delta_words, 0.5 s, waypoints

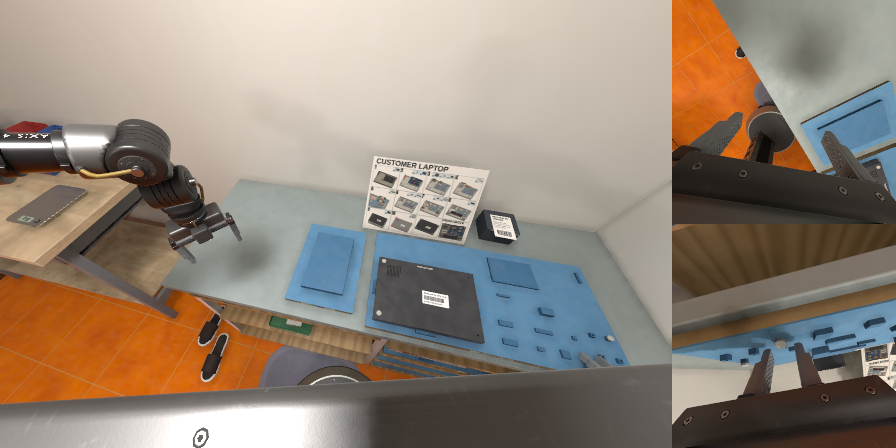R 725 732 101, 17 63 75, -98 0 22, 30. L -317 495 325, 0 100 0, 82 0 58, 110. Base. Camera 1594, 0 78 63, 100 0 0

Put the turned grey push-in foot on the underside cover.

R left 2 up 8 near 13 tipnear 22 ccw 3 tipleft 5 close 3 L right 0 B500500500
